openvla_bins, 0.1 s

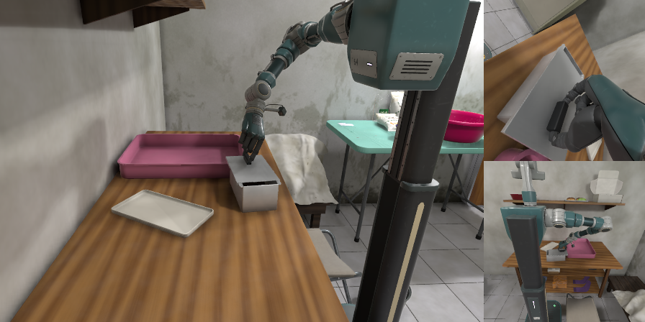R 19 -14 1034, -36 89 27, 21 36 -91, 33, tips 15 13 124, 15 77 125, 6 45 62, -11 42 56, -22 42 51. Base. Camera 476, 3 -93 -37

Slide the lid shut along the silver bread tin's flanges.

128 130 124 127 128 128 47 128 128 128 128 128 128 128 128 128 128 128 128 128 128 128 128 128 128
